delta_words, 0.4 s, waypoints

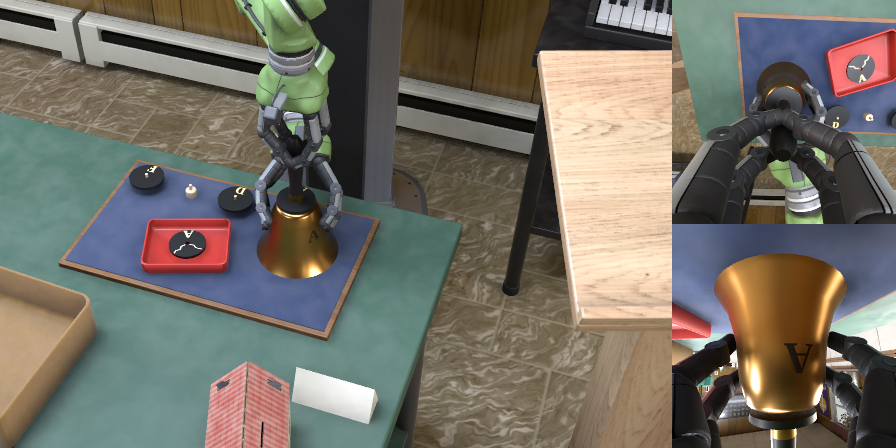R -48 993 1018, -3 58 -82, 100 0 -4, 79, tips 19 -49 147, 18 46 146, -18 40 147, -18 -43 147. L -50 856 1018, 0 100 0, -95 0 32, 0, tips 19 3 145, 18 -6 146, -18 -5 145, -18 4 146. Base. Camera 1065, 1 70 71, 100 -1 0

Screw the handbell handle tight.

R down 1 away 1 tipaway 0 close 15t500521499i500465494m500474495r500531494 L up 1 cw 41t499469477i500544463m500542465r500456462 B500500500
